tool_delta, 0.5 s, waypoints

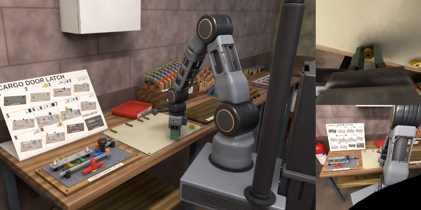R 95 547 1171, -1 100 0, 18 0 98, 27. Base. Camera 562, 1 33 94, 100 -3 0

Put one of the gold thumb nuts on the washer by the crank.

R514488434500500493473 B500500500
